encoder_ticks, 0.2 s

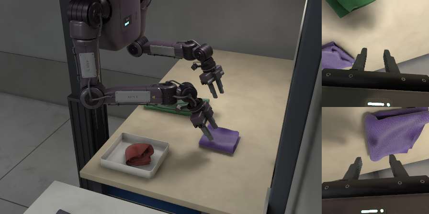R joints 1 9 -27 95 -4 -61 35, 518 -60 890, 50 16 -85, -2 99 17, 60. L joints -11 8 -4 111 -15 -76 -5, 469 214 923, 39 2 -92, 41 89 19, 36. Torso joints 873. Base. Camera 796 -1301 1737, -33 80 -50, 93 38 0
2058,2145,1742,3132,2006,1355,2441,60,1921,2140,2006,3316,1880,1182,1995,36,873,0,0,2048

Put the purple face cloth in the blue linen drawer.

2057,2146,1741,3134,2007,1355,2441,60,1921,2141,2006,3316,1880,1182,1995,36,873,0,0,2048
